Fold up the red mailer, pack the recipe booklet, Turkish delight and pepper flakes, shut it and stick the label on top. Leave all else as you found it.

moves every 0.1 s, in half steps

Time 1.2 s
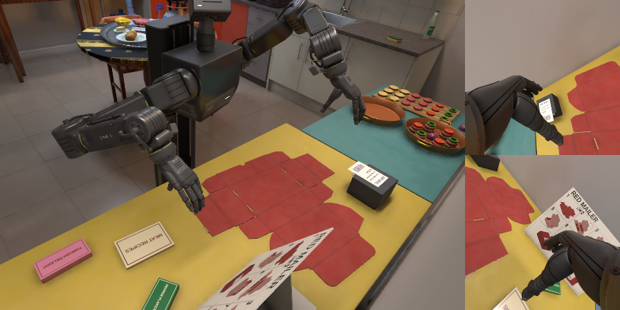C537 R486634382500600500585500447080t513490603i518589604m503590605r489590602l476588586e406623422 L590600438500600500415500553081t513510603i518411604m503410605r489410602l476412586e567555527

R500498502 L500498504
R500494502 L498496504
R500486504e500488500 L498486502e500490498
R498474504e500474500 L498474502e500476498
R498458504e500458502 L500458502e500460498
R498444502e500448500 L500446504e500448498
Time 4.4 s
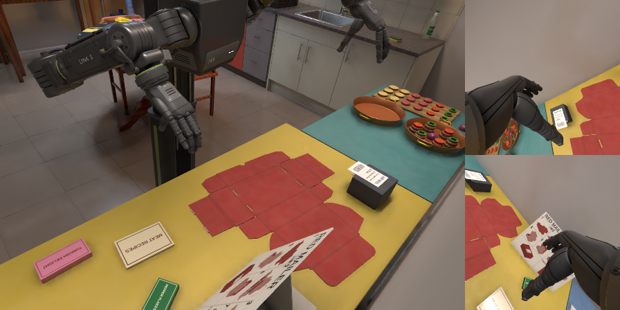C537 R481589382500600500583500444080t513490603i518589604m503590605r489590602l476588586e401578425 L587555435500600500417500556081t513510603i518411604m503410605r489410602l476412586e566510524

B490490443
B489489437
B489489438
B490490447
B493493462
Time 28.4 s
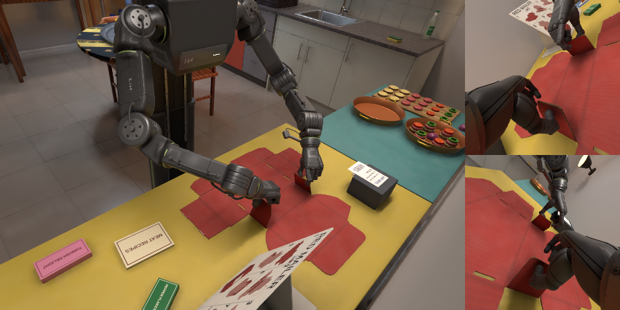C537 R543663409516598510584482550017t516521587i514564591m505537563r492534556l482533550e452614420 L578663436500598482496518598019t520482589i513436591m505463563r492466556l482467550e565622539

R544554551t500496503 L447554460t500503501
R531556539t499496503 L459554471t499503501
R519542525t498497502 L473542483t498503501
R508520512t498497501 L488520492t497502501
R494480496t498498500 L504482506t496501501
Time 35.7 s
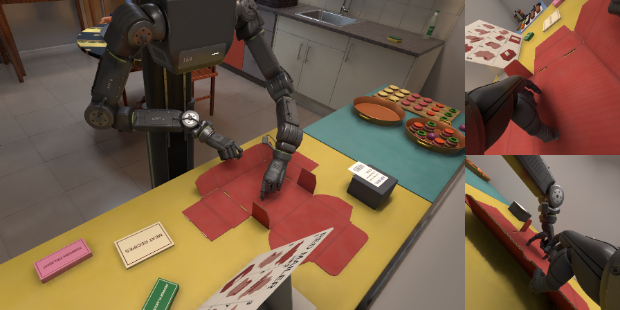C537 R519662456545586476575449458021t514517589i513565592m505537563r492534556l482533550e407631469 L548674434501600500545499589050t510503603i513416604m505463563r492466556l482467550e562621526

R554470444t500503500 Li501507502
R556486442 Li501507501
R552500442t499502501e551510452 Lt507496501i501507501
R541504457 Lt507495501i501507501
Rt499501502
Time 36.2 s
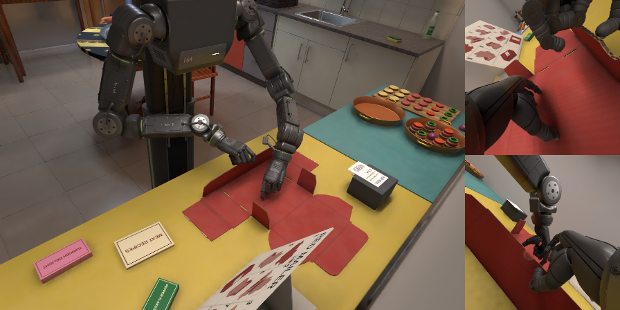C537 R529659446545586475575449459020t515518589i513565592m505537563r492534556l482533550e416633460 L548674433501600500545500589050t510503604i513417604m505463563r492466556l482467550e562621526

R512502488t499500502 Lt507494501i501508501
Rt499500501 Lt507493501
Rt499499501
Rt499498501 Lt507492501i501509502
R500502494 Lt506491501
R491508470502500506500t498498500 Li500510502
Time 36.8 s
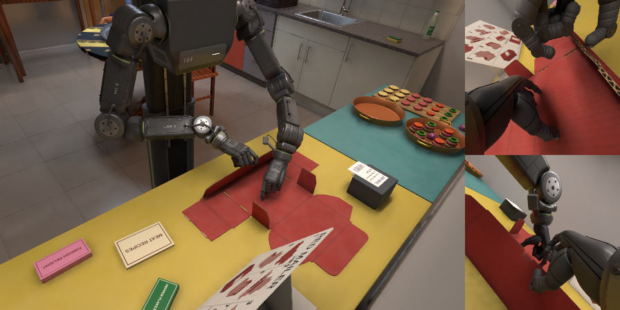C537 R530659445545586475575449458022t514516591i513565592m505537563r492534556l482533550e418633459 L548674434501600500545500589050t510503604i513417605m505463563r492466556l482467550e562621526

R484514444506498512500 Lt506490501i500510501
R480522425508498516500t498498500 Li500511501
R482526421508498516500t498498501 Lt507490501
R490528428506500512500 Lt507489501
R496530442504500510500 Li500511501
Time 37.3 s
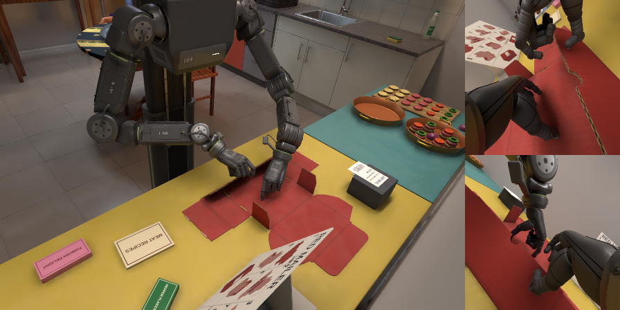C537 R527663433538590480579457457024t514514590i513565592m505537563r492534556l482533550e416630448 L548674434501600500546500589048t511502604i513419604m505463563r492466556l482467550e562621526

R501526462 Lt506490501i501510501
R501522478
R502522484
R504524486 Li501509501
Rt493499502
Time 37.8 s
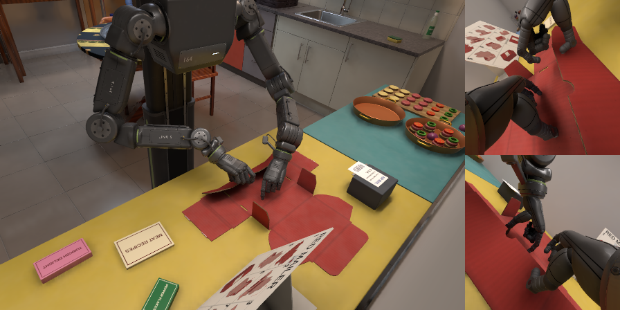C537 R527665430536591481580460456023t518515589i513565592m505537563r492534556l482533550e417629446 L548674434501600500545500589046t510500604i512420604m505463563r492466556l482467550e562621526

hold
Rt492498502 Li501508501
hold
Rt491497502
Li502507502
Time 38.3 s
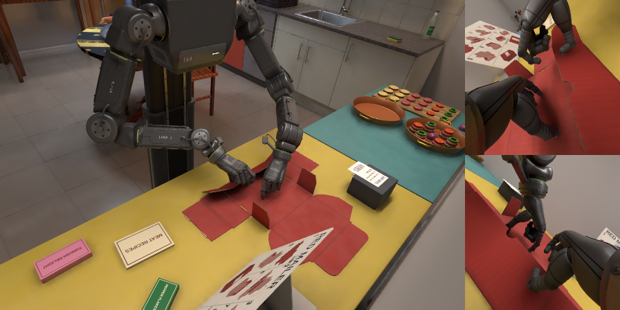C537 R527666430536592481580460456022t518516589i513565592m505537563r492534556l482533550e418629446 L548674434501600500545500589046t510500604i512420604m505463563r492466556l482467550e562621526

Rt490497503
hold
Rt489496503
Li501506501
Li501506500
Rt489496502
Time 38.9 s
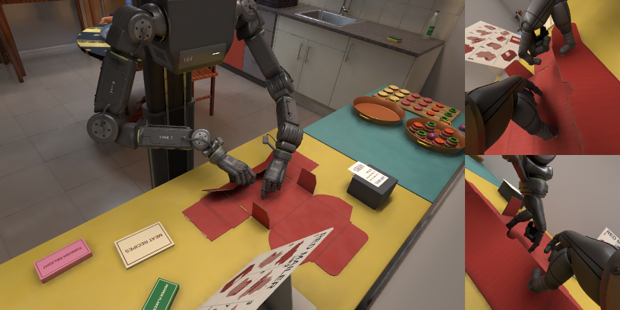C537 R527666430536592481580460456022t516515590i513565592m505537563r492534556l482533550e418629446 L548674434501600499545500589045t510500604i513420605m505463563r492466556l482467550e562621526

hold
Rt488495502
R500514488 Li501505501
hold
Li501504501
R496508490
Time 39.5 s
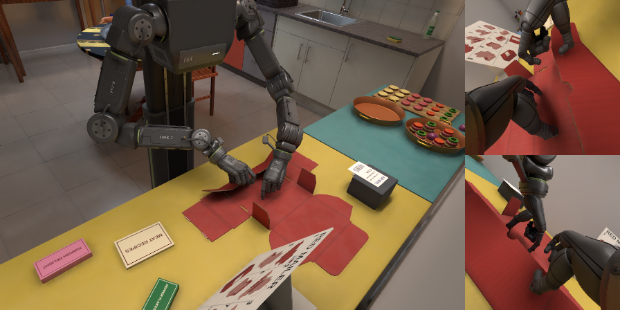C537 R527666430536592481580460456023t513515590i513565592m505537563r492534556l482533550e418629446 L548674434501600500545500589044t511499604i513420605m505463563r492466556l482467550e562621526

R494500492t492494502
R494494494
R490486502498500496500t495495502 Lt506492500i501503500
R475476519494500490500t498496501e465494517
R457466539491498482500t500497501 Li500502500
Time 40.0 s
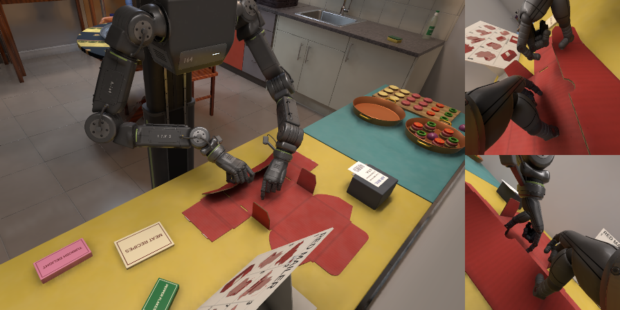C537 R525664430537591480580458456027t507511592i513565592m505537563r492534556l482533550e415629447 L548674434500600499545500589045t511500604i513421605m505463563r492466556l482467550e562621527

R442464558491498482500t502499500 Lt506492501
R436466566492498484500t503501500 Li500501501
R438456564t504502499
R448448556496500494500t504503499 Li500500501
R463454537t504503499 Lt505493501
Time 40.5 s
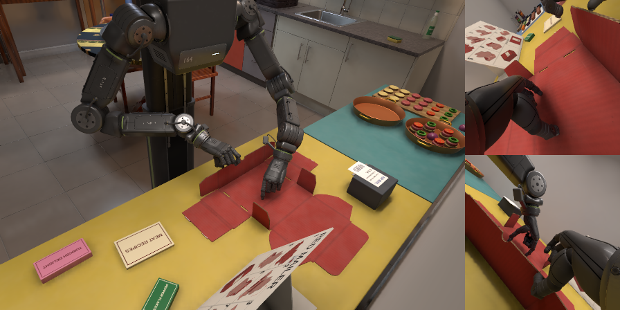C537 R514655442545586476576449460026t511512591i513565592m505537563r492534556l482533550e402626456 L548674434500600499545500589044t513499604i513421605m505463563r492466556l482467550e562621527

Rt502503499 Li500499500
hold
hold
Lt503495501i499498500
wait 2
Lt503495500i500497499
R502502498
R504502496 Lt502495501i500496499
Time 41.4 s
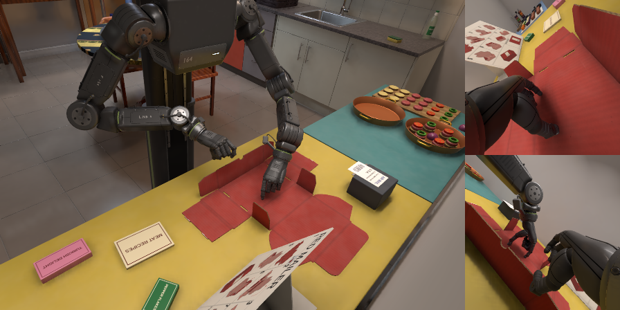C537 R512652444545586475576449460024t513514590i513565592m505537563r492534556l482533550e399625458 L548674434500600500545500589043t513498604i513421605m505463563r492466556l482467550e562621527

Lt502495501i500496499
hold
R502502498
Lt501495501
hold
hold
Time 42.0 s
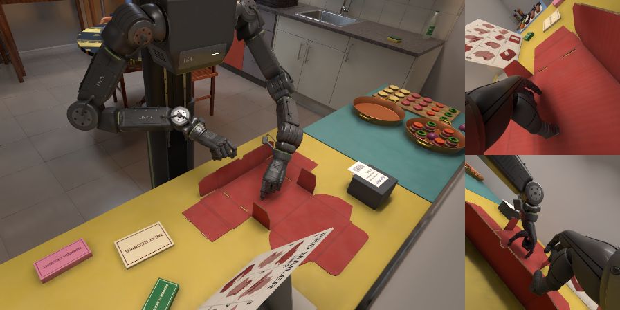C537 R512652444545586475576448460024t513514590i513565592m505537563r492534556l482533550e400625458 L548674434501600501545499589045t512498604i513418604m505463563r492466556l482467550e562621526

R496492492522476509500 Li500499500
R492482486545452521500 Lt500495500
R485480482557434530500
R481486479557426534500 Lt500496500i500501500
R479490479549430533500
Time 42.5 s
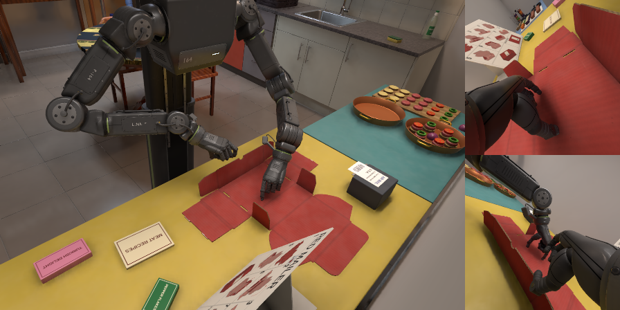C537 R510651444534593514593470479023t513514590i513565592m505537563r492534556l482533550e401611430 L548674434501600501545499589045t512499604i512418604m505463563r492466556l482467550e562621526

R479490475541434529500
R481490473531440523500 Li500501501
R483492475522442515500 Lt500495501
R483492478514444504500
R484494484506446492500 L500520504
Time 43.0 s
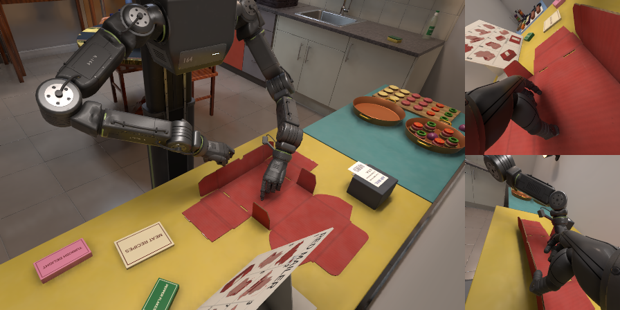C537 R505650441510591539597483514023t513514590i513565592m505537563r492534556l482533550e409590410 L548674434501600500545500589045t512499604i512418605m505463563r492466556l482467550e562621526

R482498489499452476500 Li500501500
R480500491493458462500 Li500501500
R476504493490466448500
R474508491490472438500
R470518491492478428500
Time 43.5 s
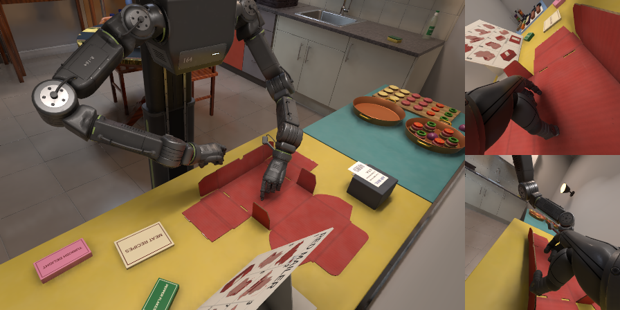C537 R501650439526588539582458540023t513514590i513565592m505537563r492534556l482533550e405593413 L548674434501600500545499589045t512499604i512419605m505463563r492466556l482467550e562621526

R468530489496486420500
R474550485498492430500e474578571 Li501502500
R483574477e500582562
R501574468499500476500e523568539
R517556459
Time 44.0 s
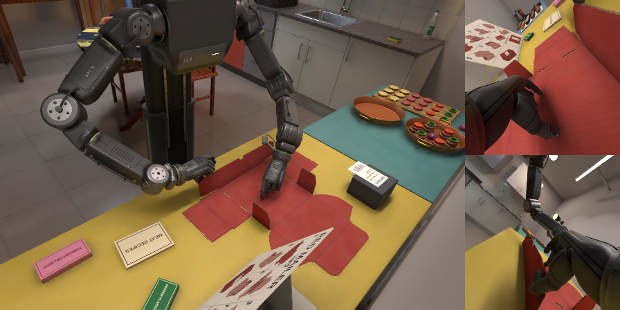C537 R498660435553574540560433544023t513514590i513565592m505537563r492534556l482533550e402606425 L548674434501600500545499589046t512499604i513419604m505463563r492466556l482467550e562621526

R531528455
R541506457498502502500
R549494466t501500500 Li500502501
R559488476496502506500
R570486492494500506500
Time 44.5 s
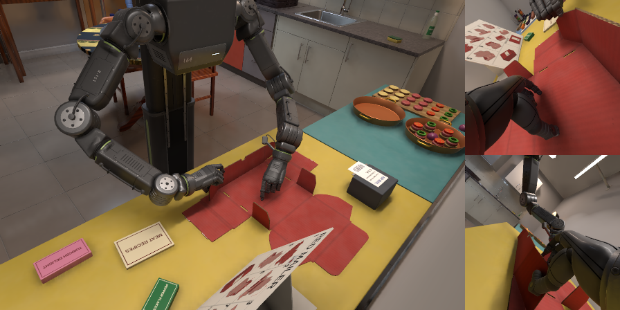C537 R506661428553575539561434544024t515514591i513565592m505537563r492534556l482533550e410611423 L548674434501600500545500589045t512499604i512419605m505463563r492466556l482467550e562621526

R576486510492500508500 Lt500495501
R573486532494500508500e542504485 Li501502501
R564488552494500506500e532502489
R546492569t499501499
R526498579t498502499
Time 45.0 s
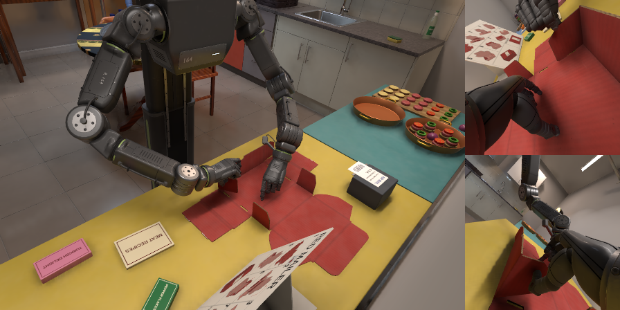C537 R519659435550579536563438547024t514514590i513565592m505537563r492534556l482533550e418612421 L548674433501600500545500589045t512499604i513419605m505463563r492466556l482467550e562621526

R510504580
R496510576t500501500 Li500502500
R492512558
Lt499496500
R500496502
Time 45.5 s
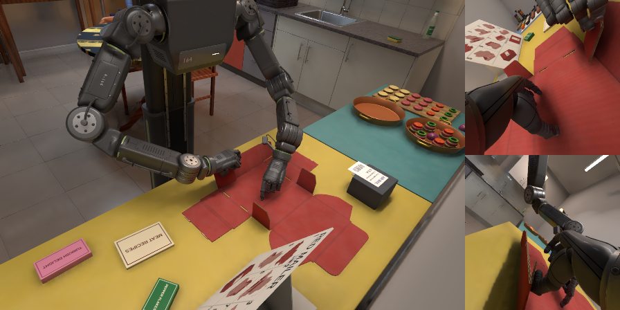C537 R518661447550579536563439547023t513515590i513565592m505537563r492534556l482533550e416614424 L548674434501600500545499589045t512499604i512419605m505463563r492466556l482467550e562621526

R509480470
R512466444t501500501
R508454430e507470470
R498446424500500502500
R488440426498500504500 Li501503500
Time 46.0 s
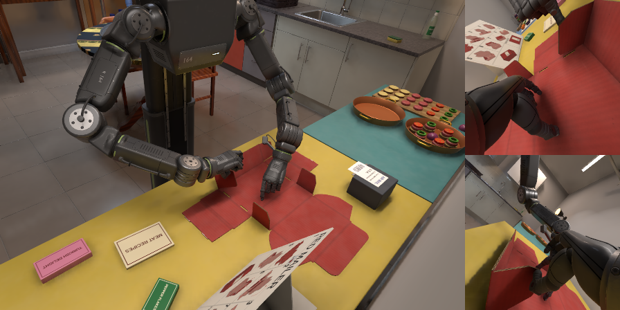C537 R519653436549579536564439547023t514515591i513565592m505537563r492534556l482533550e416610420 L548674434500600500545500589046t512499604i512419605m505463563r492466556l482467550e562621526

R474446425494502508500 Lt500495501
R462462419490504514500
R451484409485506524500
R445506398477508537500
R445524390471510545500e491438466 Li500503501
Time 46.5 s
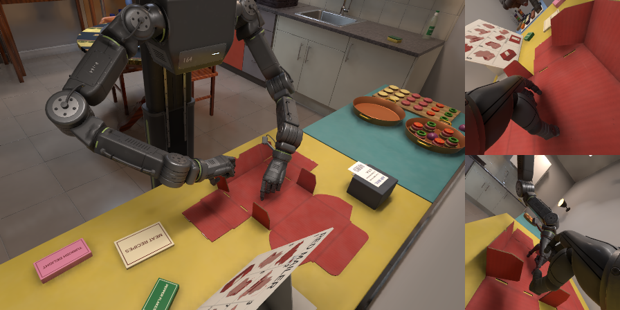C537 R510649418538588527573453550023t514515591i513565592m505537563r492534556l482533550e412600414 L548674433501600500545499589046t512500604i513419604m505463563r492466556l482467550e562621526

R446538386467512549500
R448552386467512547500
R453566389469512545500
R459584403475510539500
R466602421481506529500
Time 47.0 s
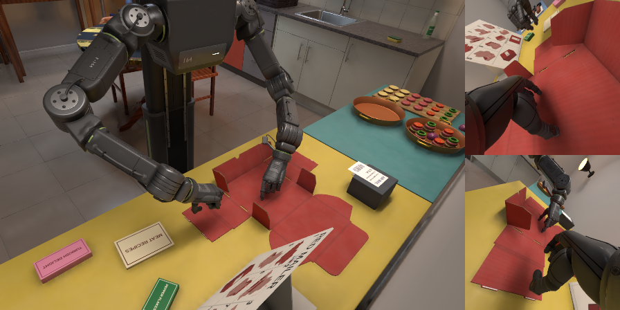C537 R499661396511599508586486549023t514515591i513565592m505537563r492534556l482533550e414593410 L548674433501600500545499589046t512500604i512419604m505463563r492466556l482467550e562621526

R476592447489504518500 Li501503501
R487562472
hold
hold
R502504502498500500500 Lt499495501
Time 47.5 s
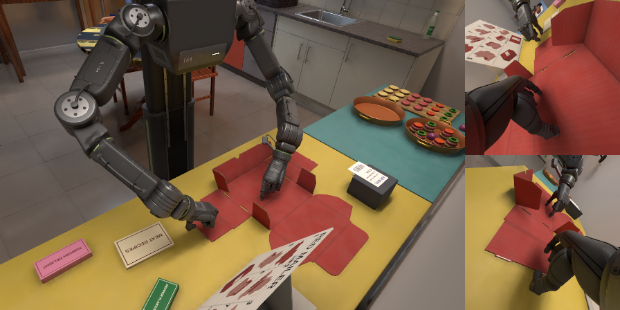C537 R496671391506600504587493549023t514515591i513565592m505537563r492534556l482533550e419597410 L548674433501600500545500589046t512500604i513419605m505463563r492466556l482467550e562621526

R502502502 Li500503501
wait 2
R502500500
R504508500
R504520502 Lt500496500
R506532504
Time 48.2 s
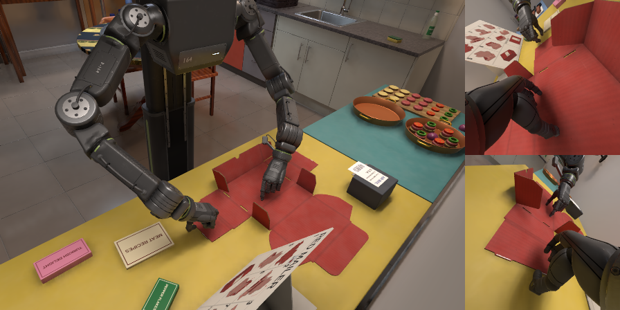C537 R497672391506600503587493549023t514515591i513565592m505537563r492534556l482533550e420598410 L548674433500600500545500589045t512499604i512420605m505463563r492466556l482467550e562621526

R506540506 Li501502500
R508534508e518514503
R512522512e514508500
R514510516
R517508520
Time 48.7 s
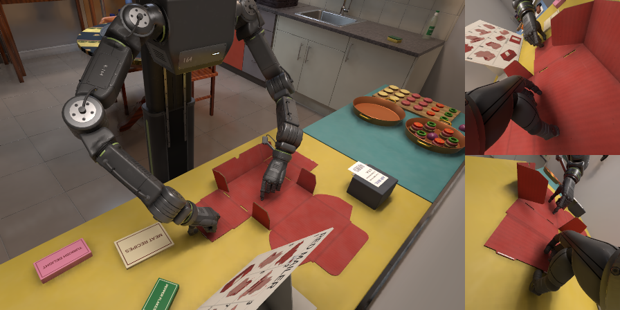C537 R498677392506600503587493549023t513514591i514563591m505537563r492534556l482533550e422600411 L548674433501600500545500589046t512500604i513419605m505463563r492466556l482467550e562621526

R517506518
Lt500495501
R508504510504500494500t500501500i499503501
R506500508510500484500t501502500
R504498506515500476500i500503501
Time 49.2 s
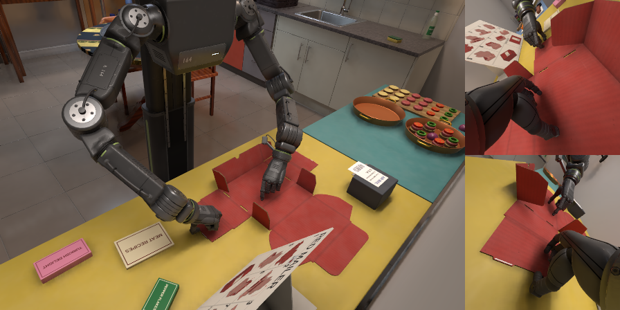C537 R499677393509600504587490549025t512513591i513565592m505537563r492534556l482533550e422601411 L548674433501600500545500589046t512500604i512420605m505463563r492466556l482467550e562621526

R504496506519500469500i500501500
R504494506521500465500t502503499i500499500
R504494506521500465500t502504499
R504494504521500463500
R504494504519500465500t503505499
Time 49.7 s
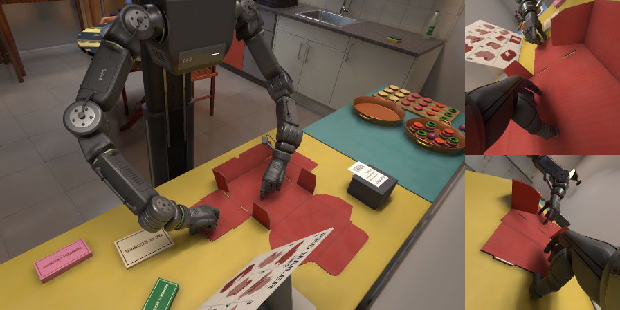C537 R500675393529594516582467546026t512512591i513564592m505537563r492534556l482533550e421606415 L548674433501600500545500589046t512500604i512420605m505463563r492466556l482467550e562621527

R506490508517500471500t503506499
R508488510
R512482514t503507498 Li501501500
R514476516t503508498
R519468517500498498500t503508498 Lt501493501
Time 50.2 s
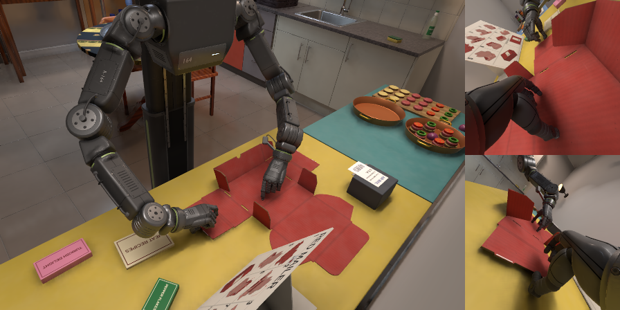C537 R500673394540589523578454544026t514512591i513564592m505537563r492534556l482533550e421608416 L548674433500600500545500589047t511502604i512421605m505463563r492466556l482467550e562621527

R521462521498496502500t502508498e486478488
R527456529494492508500t502508498 Li502498501
R535452537490490514500t502508498 Lt502491501i502497501
R548456549487486522500t502508498
R556468558483484529500 Li503495500
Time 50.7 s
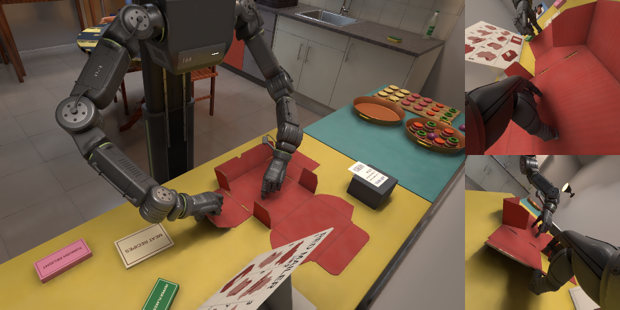C537 R503663398532593520578462550022t515516589i513564592m505537563r492534556l482533550e418601413 L548674434500600499545501589046t510502604i512422605m505463563r492466556l482467550e562621527

R560490562479484533500t501506499
R556518558479486533500 Lt503492501i503495499
R543530545483490527500t501500502 Lt504492501
R527532527t500494504
Rt499493504
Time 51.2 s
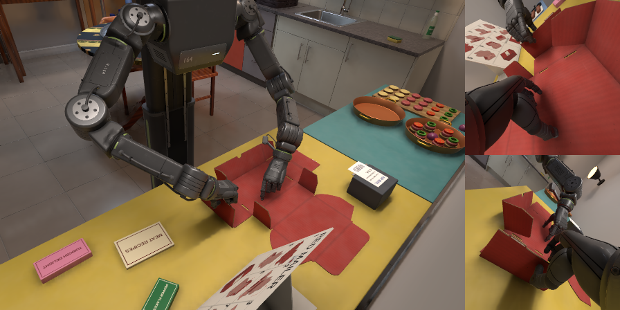C537 R512664407512599510579484560017t516521589i513564592m505537563r492534555l482533550e425599409 L549674434501600500545500589047t510500604i514418604m505463563r492466556l482467550e562621527

Rt498494503r500500501
Rt498495501
Rr500500502 Lt503493501i500499500
Rt499500500i500499500 Li500499500
Rt501505500i501495500r500500502
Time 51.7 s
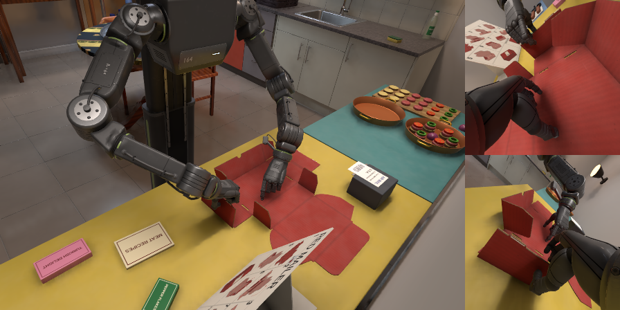C537 R513664407512599509579486560023t513515591i513564592m505537563r492534554l482533550e426599409 L548674434501600500545500589047t510501604i514418604m505463563r492466556l482467550e562621527

R496504498500500502500t501505500
R494504496498498502500i501495500 Li499500500
R492506496498498504500t500502500i500495500 Lt504492501
R492506496t500502500i500495500
R492508496498500504500i500495500
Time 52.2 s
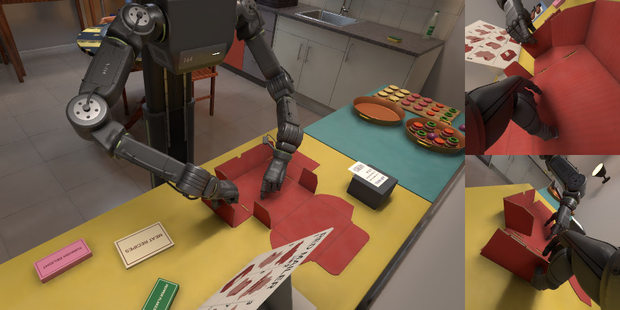C537 R512664407510599508578487561013t514521591i514556592m505537563r492534554l482533550e426598409 L548674434501600500545500589047t510501604i513419604m505463563r492466556l482467550e562621527

R492508496t500503500i501495500 Li499500500
R492508496498498504500t501503500i501495500r500500502
R492508496t501504500i501495500
R492508496498498504500t500499500i501495500
R492510496i500495500 Lt505491501
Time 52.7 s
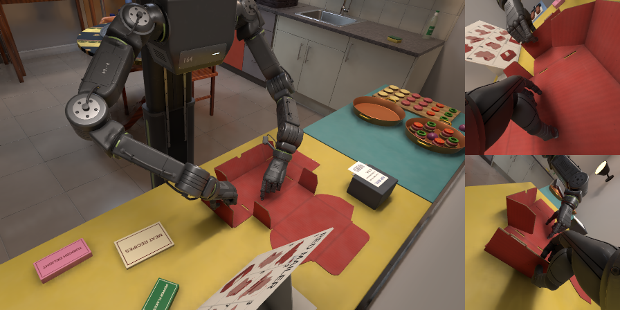C537 R511664405509599506578490562007t515523591i516549592m505537563r492534553l482533550e425598409 L548674434501600500546500589047t510501604i513419604m505463563r492466556l482467550e562621526

R492510498498500504500i500495499
R492510498i500495499 Li499501501
R494508500t500504498i500497498m500500499r500500503 Li498501501
Rt501512496i502492495m500500498r500500499l500500498
Rt502519491i503487490m500500497r500500497
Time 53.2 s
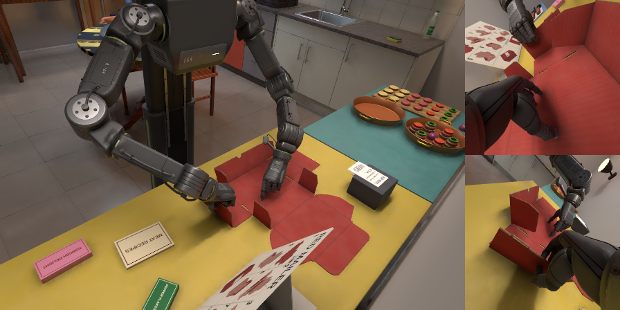C537 R509666405507600505578491562002t514524590i517541589m505537561r492534555l482533549e425598409 L548674434500600499546500589047t510501604i513419605m505463563r492466556l482467550e562621527

Rt503521488i504485488m500500497l501500498
Rt503520489i502491493m500500497r500500498l501501498 Li499500499
Rt503524487i502488492m500500497r500500498
R504500504502500500500l500500498 Lt506490501
Rt503523486i503487491m500500497r500500498l500500498
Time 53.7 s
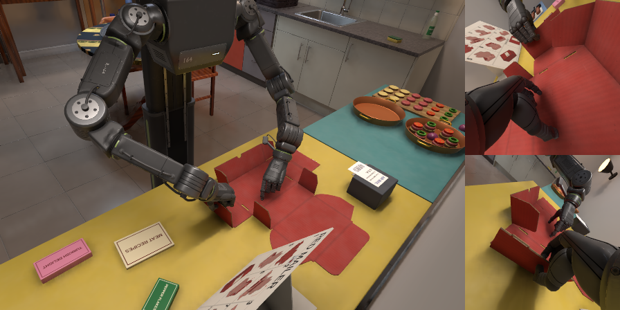C537 R509666405506600505578492562000t514526592i517537588m505537557r491536554l482534547e425598409 L548674434500600500546500589048t509501604i513419604m505463563r492466556l482467550e562621527

Ri503487490
Rt504524484i503487489m500500497r500500498l500500498
R502500500
R504494502
R514474512496504502500m500501498r500500498l500501498e502482490
R527452523494504506500
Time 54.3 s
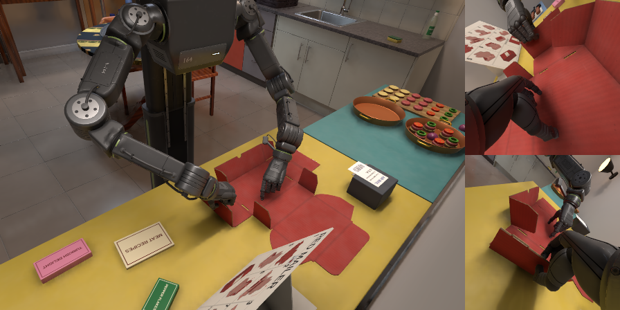C537 R510664406506600505578493562000t514526592i517537588m505538554r491537553l482534544e425597408 L548674434500600500546500589048t510501604i513419604m505463563r492466556l482467550e562621527

R539436533490504510500
R547432543488504514500
R556438550486502516500r500500498 Lt507490501
R564446556487502518500t504525482 Li499499500
R568458562488502516500i503489487r500500497
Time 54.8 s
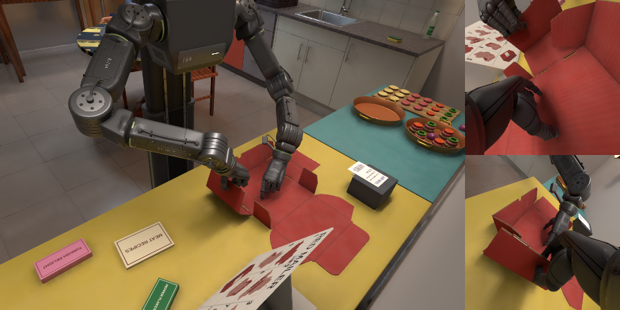C537 R517652413494600495578508562001t514524594i517535589m505538553r491540555l482535543e431591405 L548674434501600500546500589045t511500604i512420604m505463563r492466556l482467550e562621527

R572470564490502516500t504526481
R574484566490504514500
R570496562492504512500t504527480
R551502544i504487486 Li500499500
Ri504486485r500499499 Li500499500
